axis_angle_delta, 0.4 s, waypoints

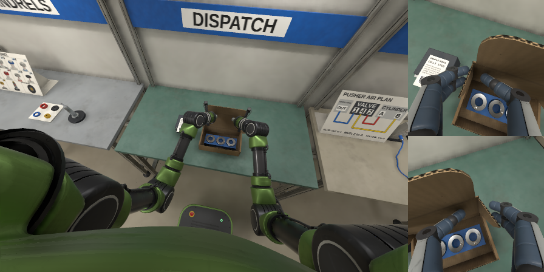R 643 -113 1058, 62 -16 -76, -24 -97 0, 44, tips 0 -28 144, 12 31 146, -12 35 147. L 646 102 1057, 63 16 -76, 24 -97 0, 21, tips 0 16 142, 12 -20 145, -12 -24 146. Base. Camera 99 13 1779, 49 9 -86, 19 -98 0

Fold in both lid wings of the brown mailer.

right position: -0.2 1.1 0.0; rotation: 0.00 0.01 -1.00 8.8; gripper: 0.7; thumb: 0.0 2.4 -0.9; index: 0.0 -2.0 -0.6; middle: 0.0 -2.1 -0.5
left position: -0.3 -1.0 0.0; rotation: -0.02 0.01 1.00 8.3; gripper: 3.8; thumb: 0.0 1.0 0.3; index: 0.0 -0.6 0.2; middle: 0.0 -0.3 0.1
base: 0.0 0.0 0.0
